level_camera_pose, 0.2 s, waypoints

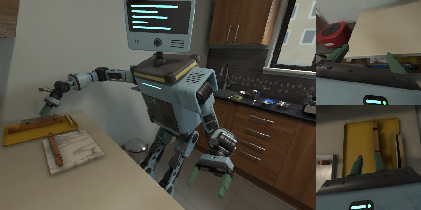R -700 402 883, -39 79 -48, -78 0 62, 34. L 184 410 393, -56 41 -72, -58 42 69, 110. Base. Camera 1300, 2 31 95, 100 -7 0
R325601471461579452422500562034 L546602348444541428442542569110 B500500500

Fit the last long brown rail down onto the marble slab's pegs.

R321603475457579455428500569034
